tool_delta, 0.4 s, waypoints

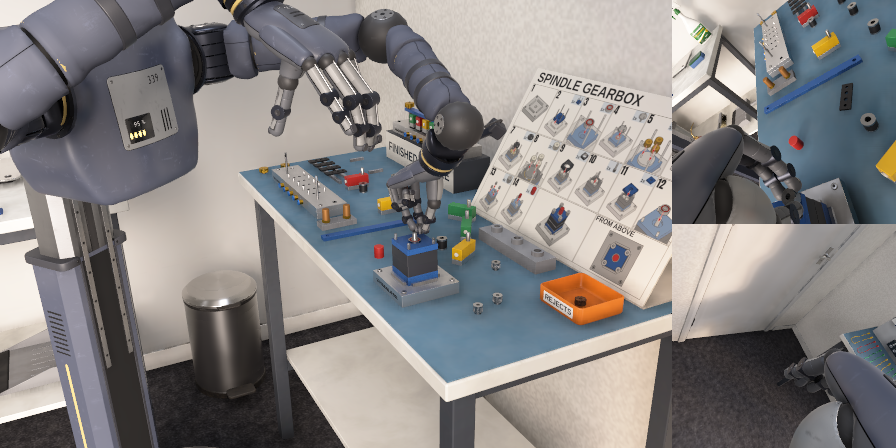R -25 192 729, 0 100 0, 87 0 -49, 96, tips 15 -12 123, 21 106 124, 4 106 125, -13 107 122, -28 104 102. L 121 468 1117, -1 100 0, 57 0 -82, 6, tips 16 -35 124, 25 -56 125, 6 -57 125, -10 -43 56, -22 -42 51. Base. Camera 575, -2 38 92, 100 5 0

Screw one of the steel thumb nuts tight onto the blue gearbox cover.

R500500500 L500499497500500498494t499496499i499502499m500502500r500500500l501501501 B500500500
